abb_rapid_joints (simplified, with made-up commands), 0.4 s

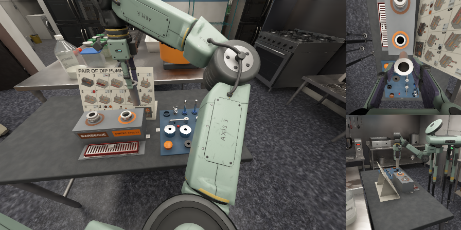R joints 9 122 -73 82 -59 109 -30, 601 315 1103, 0 0 -100, 92 39 0, 43. Torso joints 600. Base. Camera 235 25 1334, 69 22 -69, 30 -95 0
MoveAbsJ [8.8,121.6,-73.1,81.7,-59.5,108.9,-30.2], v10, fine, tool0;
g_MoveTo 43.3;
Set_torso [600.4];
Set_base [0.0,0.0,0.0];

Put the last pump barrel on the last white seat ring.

MoveAbsJ [2.2,119.3,-73.9,83.7,-61.3,107.1,-22.8], v200, fine, tool0;
g_MoveTo 33.6;
Set_torso [601.4];
